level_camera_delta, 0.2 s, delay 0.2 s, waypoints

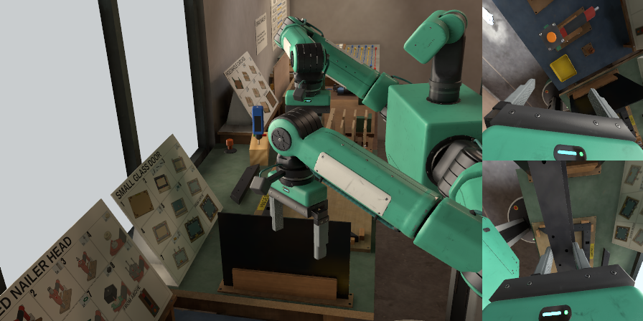R 146 491 1234, -1 100 1, -99 -1 17, 40. L 75 513 794, 1 100 0, -56 0 83, 110. Base. Camera 821, -2 41 91, 100 6 0

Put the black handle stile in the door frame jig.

R510529483500480500460 L500500500 B500500500
